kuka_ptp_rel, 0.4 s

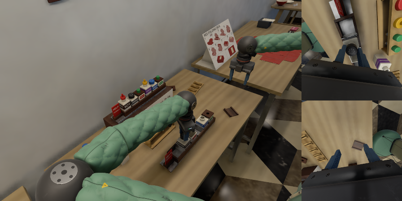R joints 107 68 -102 121 -83 90 -48, 644 -360 182, 0 0 -100, -98 -18 0, 70. L joints 106 43 -108 126 94 -77 150, 606 105 113, 1 0 -100, 94 -35 1, 34. Torso joints 535. Camera 216 522 807, 64 -42 -64, -60 -79 -9

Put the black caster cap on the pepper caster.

L: PTP_REL {A1 -0.38, A2 -0.03, A3 -0.20, A4 0.04, A5 -0.52, A6 0.22, A7 0.14}
L: GRIP(29.2)
